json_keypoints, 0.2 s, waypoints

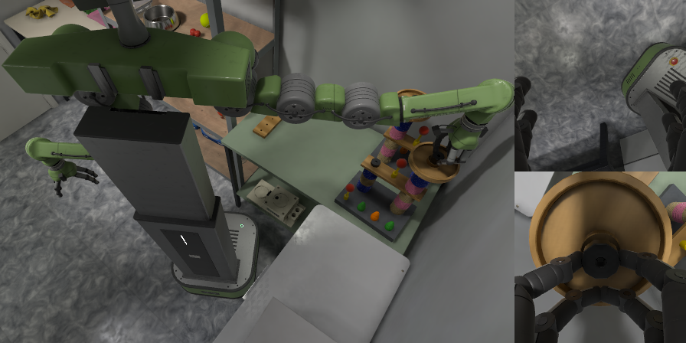R 74 -840 1142, 0 0 -100, 100 8 0, 27, tips 18 -20 146, 18 22 146, -18 5 140, -18 -5 140. L 10 507 843, 0 0 -100, 51 -86 0, 126, tips 18 74 147, 18 -74 147, -18 -74 147, -18 74 147. Base. Camera -546 -357 1942, 53 9 -84, 12 -99 -3
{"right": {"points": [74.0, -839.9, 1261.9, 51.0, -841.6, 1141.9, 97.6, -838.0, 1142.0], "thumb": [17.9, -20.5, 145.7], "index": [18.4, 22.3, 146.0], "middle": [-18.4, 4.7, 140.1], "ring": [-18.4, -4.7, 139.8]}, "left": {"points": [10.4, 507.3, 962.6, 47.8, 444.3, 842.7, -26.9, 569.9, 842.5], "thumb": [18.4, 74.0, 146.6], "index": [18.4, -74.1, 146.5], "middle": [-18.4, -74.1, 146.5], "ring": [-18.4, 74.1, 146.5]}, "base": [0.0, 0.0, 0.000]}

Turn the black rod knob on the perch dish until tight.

{"right": {"points": [66.4, -838.3, 1263.2, 52.5, -831.0, 1143.2, 81.1, -845.0, 1143.3], "thumb": [18.2, 15.6, 125.7], "index": [18.4, -28.3, 113.1], "middle": [-18.4, -24.6, 118.9], "ring": [-18.4, 24.0, 119.6]}, "left": {"points": [10.9, 507.4, 962.5, 48.1, 444.5, 842.5, -26.6, 570.0, 842.4]}, "base": [0.1, 0.0, 0.000]}
